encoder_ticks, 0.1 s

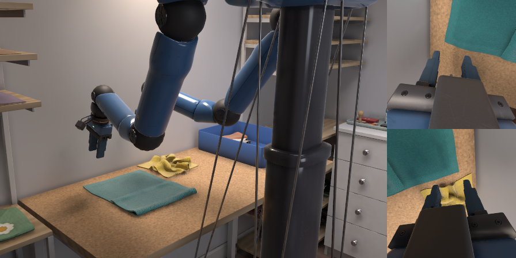R joints -17 26 80 -4 -90 -74, 627 -62 157, 28 1 -96, 96 2 28, 44. L joints -8 23 85 -3 -92 -81, 625 146 157, 28 1 -96, -96 -1 -28, 43. Torso joints 726. Base. Camera -632 842 615, 70 -66 -26, -68 -73 1
1850,2346,2953,1999,1020,1203,44,1952,2306,3016,2017,1006,1121,43,726,0,0,2048

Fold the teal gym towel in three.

1850,2345,2951,1999,1024,1203,44,1952,2303,3017,2017,1008,1122,43,726,0,0,2048
